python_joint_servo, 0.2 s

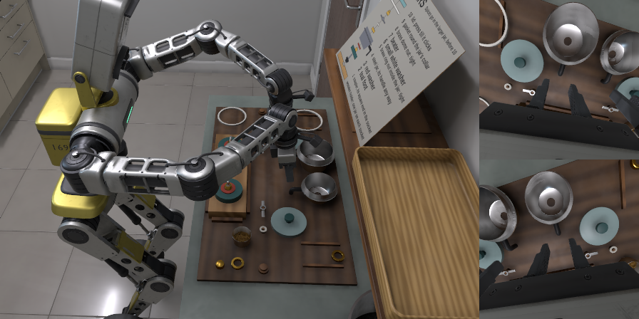R joints 98 14 -92 64 -90 87 -128, 576 -68 964, 17 0 -99, -3 -100 0, 38. L joints 110 14 -111 67 -73 77 -129, 569 75 976, 17 0 -99, 3 -100 0, 38. Torso joints 356. Base. Camera 453 -953 1880, -2 71 -70, 100 3 1
right.servo_j([1.714, 0.247, -1.610, 1.121, -1.578, 1.518, -2.238])
right.gripper.move(0.038)
left.servo_j([1.927, 0.242, -1.944, 1.169, -1.273, 1.348, -2.250])
left.gripper.move(0.038)
torso.move(0.356)
base.move(0.000, 0.000, 0.000)

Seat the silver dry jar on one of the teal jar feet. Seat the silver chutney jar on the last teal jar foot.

right.servo_j([1.676, 0.216, -1.628, 1.053, -1.614, 1.458, -2.297])
left.servo_j([1.879, 0.220, -1.954, 1.120, -1.310, 1.298, -2.292])
